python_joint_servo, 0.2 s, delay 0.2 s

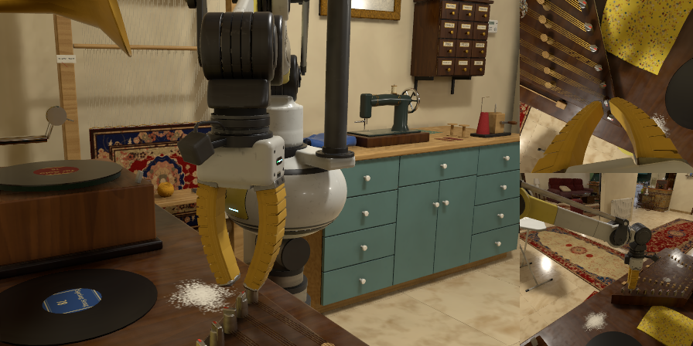R joints -55 65 109 0 90 16, 466 627 105, 0 0 -100, 64 -77 0, 13. Torso joints 141. Camera 725 1103 343, -50 -84 -20, -86 51 0
arm.servo_j([-0.962, 1.126, 1.910, 0.002, 1.571, 0.273])
arm.gripper.move(0.013)
torso.move(0.141)

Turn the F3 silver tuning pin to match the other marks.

arm.servo_j([-0.962, 1.130, 1.922, 0.002, 1.572, 0.269])
arm.gripper.move(0.012)
